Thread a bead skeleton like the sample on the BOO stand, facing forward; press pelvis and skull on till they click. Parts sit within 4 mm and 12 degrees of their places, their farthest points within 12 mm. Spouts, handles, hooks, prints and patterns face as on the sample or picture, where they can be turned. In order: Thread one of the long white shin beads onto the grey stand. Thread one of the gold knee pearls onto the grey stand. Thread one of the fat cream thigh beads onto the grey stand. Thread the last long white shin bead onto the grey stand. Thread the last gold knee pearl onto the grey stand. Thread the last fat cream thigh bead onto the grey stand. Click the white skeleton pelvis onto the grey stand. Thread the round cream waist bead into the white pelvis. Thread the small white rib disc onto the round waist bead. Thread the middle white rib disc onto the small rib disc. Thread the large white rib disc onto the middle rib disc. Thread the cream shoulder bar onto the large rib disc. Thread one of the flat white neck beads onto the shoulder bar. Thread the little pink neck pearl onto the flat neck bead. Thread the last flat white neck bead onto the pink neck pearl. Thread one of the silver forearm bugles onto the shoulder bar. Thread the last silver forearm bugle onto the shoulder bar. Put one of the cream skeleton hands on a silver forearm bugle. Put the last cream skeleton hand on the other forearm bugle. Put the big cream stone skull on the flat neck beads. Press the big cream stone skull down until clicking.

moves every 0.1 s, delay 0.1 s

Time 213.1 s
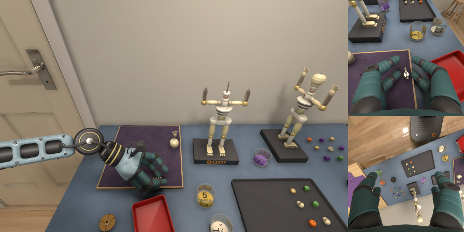C537 R595527281500600500406500534112t519434631i519566631m481566631r481434631e607509214 L490613319579562494493500400022t519519631i519481631m481481631r481519631e385560281 E520537

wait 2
L499500499t500496500i500505500m500505500r500495500
hold
Lt500496500i500505500m500506500r500495500
Li500503499m500506498r500496499
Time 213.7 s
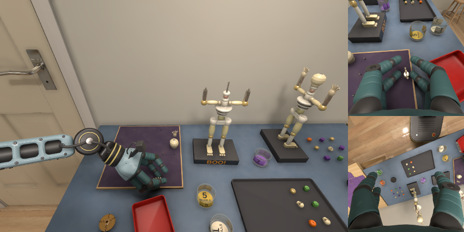C537 R595527281500600500406500534112t519434631i519566631m481566631r481434631e606509214 L490613320579561494492501400015t519516631i519485631m481482632r481515631e385560281 E520537

Lt500496499i500506498m500510497r500493498
Lt500496499i500506498
L500500499499500500500m500508497r500495498
L500499499t500498499i500503499r500495498
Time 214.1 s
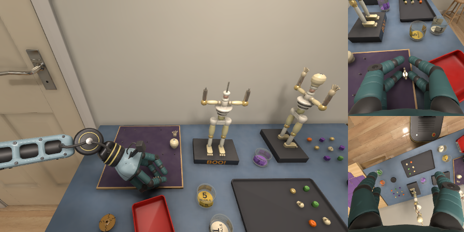C537 R595527281500600500406500534112t519434631i519566631m481566631r481434631e606509214 L490613319579561494492501400007t519512630i519489630m481485631r481512630e385560281 E520537

L500494499t500502501i500496502m500502500r500502501
L501486499m500502500
L509475498
L518465497500501500500m500503500
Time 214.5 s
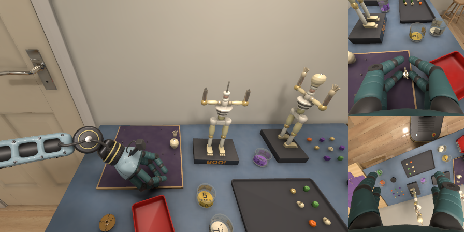C537 R595527281500600500406500534112t519434631i519566631m481566631r481434631e607509214 L490610319579561494493500400008t519513631i519488631m481486631r481514631e385560281 E520537

L531457497
L540452498500502500500
Re500500500 L545449499500503500500e525489538
L547448500500503500500r500498500e531484541
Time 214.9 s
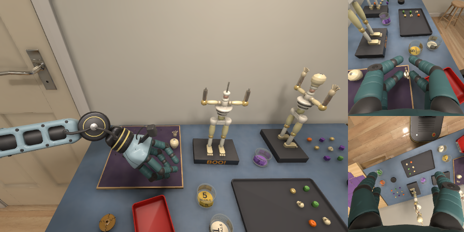C537 R595527281500600500406500534112t519434631i519566631m481566631r481434631e607509214 L500597319578562493491499400010t519513631i519487631m481487631r481515632e388559286 E520537

L546447503501504500500r500498499
L546447505500504499500
L545446508500504499500r500497499
L544446511500504499500m500502499
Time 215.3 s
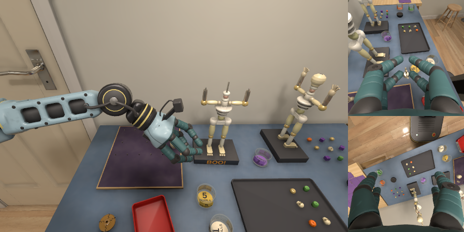C537 R595527281500600500406500534112t519434631i519566631m481566631r481434631e606509214 L513583320578562490487500401010t519513631i519487631m481487632r481514632e398554299 E520537

L543446514500504499500
L542446517501504499500r500497499e549476526
L541446520501505499500e550476522
L540447522501505499500e552476518
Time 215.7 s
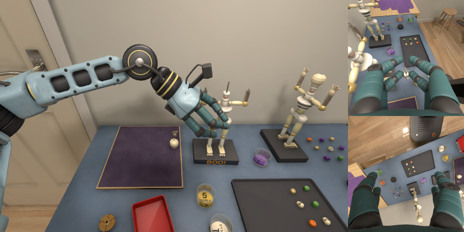C537 R595527280500600500406500534112t519434631i519566631m481566631r481434631e606509214 L526566324577562486482499402010t519513631i519487631m481487631r481514631e413547309 E520537

L539448526500504499500r500497499
L539451530500504499500
L539455536500503499500
L538462540501503499500r500496499
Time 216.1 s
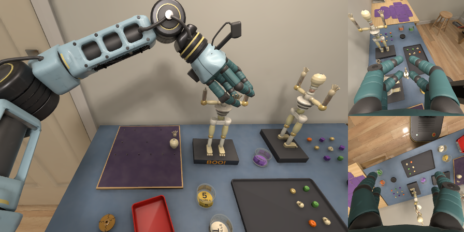C537 R595527280500600500406500534112t519434631i519566631m481566631r481434631e606509214 L541548334576562481476499403010t519513631i519487631m481487631r481514631e430540315 E520537

L534481539501502499500
L527500535501502499500
L517515525m500503499
L508521515
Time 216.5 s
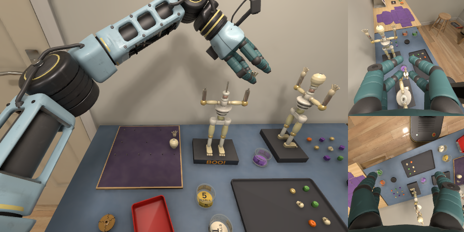C537 R595527280500600500406500534112t519434631i519566631m481566631r481434631e606509214 L551542346575562478473499404010t519513631i519487631m481486631r481513631e451536316 E520537

L502517507
Lm500503498
hold
Lr500497498
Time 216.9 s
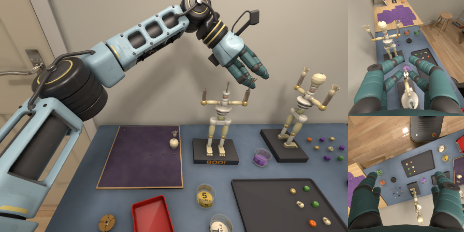C537 R594527280500600500406500534112t519434631i519566631m481566631r481434631e606509214 L553547348576561478473500404010t519513631i519487631m481486631r481513631e454539316 E520537

hold
Lm500504499
hold
hold
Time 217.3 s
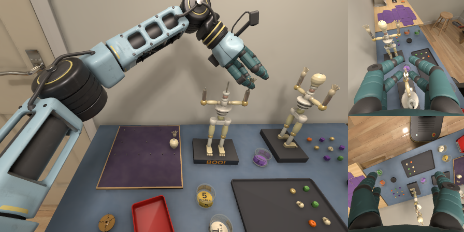C537 R595527280500600500406500534112t519434631i519566631m481566631r481434631e606509214 L553547349576562478473500404010t519513631i519487631m481486631r481513631e454539316 E520537

L498500499
Lr500496499
Lm500504500
L498499500r500496500
hold
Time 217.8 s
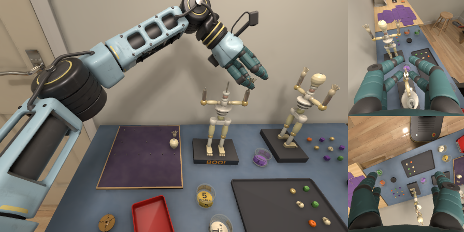C537 R595527280500600500406500534112t519434631i519566631m481566631r481434631e606509214 L553547349576562479473500404010t519513631i519487631m481487631r481513631e454539316 E520537

Lm500504499
hold
hold
Lm500504498
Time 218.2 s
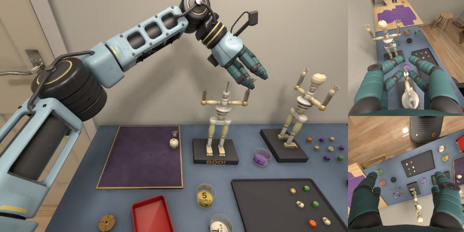C537 R595527280500600500406500534112t519434631i519566631m481566631r481434631e606509214 L552547349576562478473500404010t519513631i519487631m481487632r481513632e454539316 E520537

L499499498r500496498
L499500498
L499503498
L499505499
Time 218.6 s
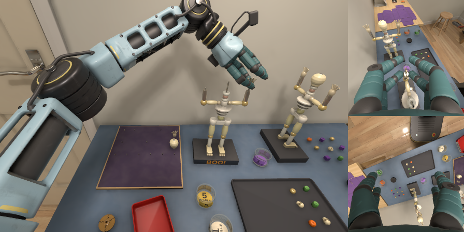C537 R595527280500600500406500534112t519434631i519566631m481566631r481434631e606509214 L553547349576562478473500404010t519513631i519487631m481487631r481513631e454539316 E520537

L499507499
L499506499
hold
hold
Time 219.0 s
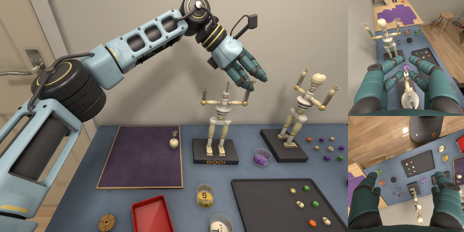C537 R595527280500600500406500534112t519434631i519566631m481566631r481434631e606509214 L553549349576561479473500404010t519513631i519487631m481487631r481513631e453540316 E520537

hold
hold
Lt500506500i500494500m500497498r500502498
Lm500496498r500503498
Lm500495499r500504499
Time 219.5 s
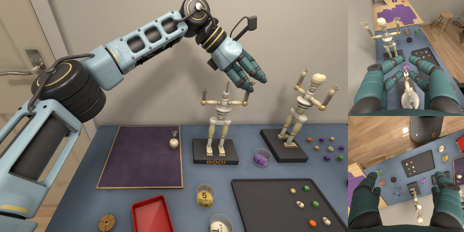C537 R595527280500600500406500534112t519434631i519566631m481566631r481434631e606509214 L553549349576562479473500404012t519514631i519486631m481486631r481514631e453540317 E520537

L499498499r500504500
L497490499m500497501r500503501
L494481500
L483471504m500499501r500501501
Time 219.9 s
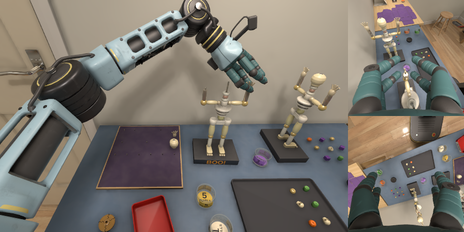C537 R595527280500600500406500534112t519434631i519566631m481566631r481434631e606509214 L553549349576562478473500404021t519519631i519481631m481482630r481518630e453540316 E520537

L471466508500499501500
L456471514501496503500e479485495
L445483518502492505500e467487497
L439498522502490507500
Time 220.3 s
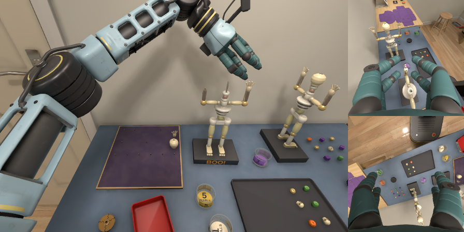C537 R595527280500600500406500534112t519434631i519566631m481566631r481434631e606509214 L547541350576562479473500404022t519519631i519481631m481481631r481519631e451536315 E520537

L437510525501489507500
L441524525501490507500
L446535524501492506500
L452546521501494505500
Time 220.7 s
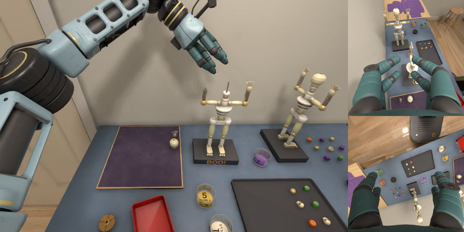C537 R595527280500600500406500534112t519434631i519566631m481566631r481434631e606509214 L526541359573568489485500401022t519519631i519481631m481481631r481519631e437535315 E520537

L458553518500496504500
L464559516500497503500
L470564513500498502500e474526497
L476567510500498502500e478526497
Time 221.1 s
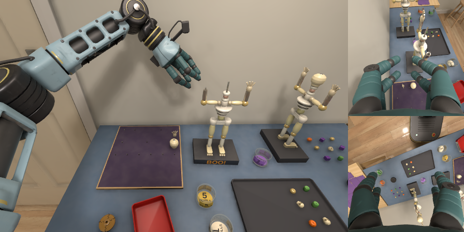C537 R595527280500600500406500534112t519434631i519566631m481566631r481434631e606509214 L514554365570571494491500400022t519519631i519481631m481481631r481519631e426542314 E520537

L480569508e482525497
L485571506e486527497
L488571504e490526498
L492567502
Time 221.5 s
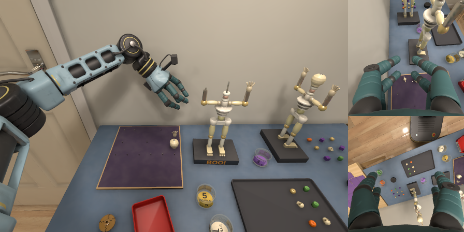C537 R595528280500600500406500534112t519434631i519566631m481566631r481434631e606509214 L506576369569572495493500400022t519519631i519481631m481481631r481519631e419551313 E520537

L494560501
L497548500
L498535499
L499521499
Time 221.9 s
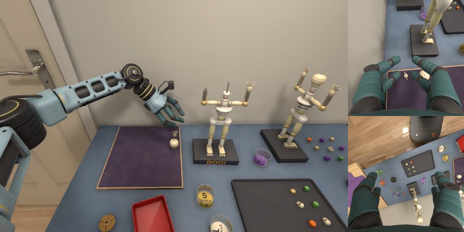C537 R595528280500600500406500534112t519434631i519566631m481566631r481434631e607509214 L504597370569572495493500400022t519519631i519481631m481481631r481519631e418558313 E520537

hold
hold
hold
hold
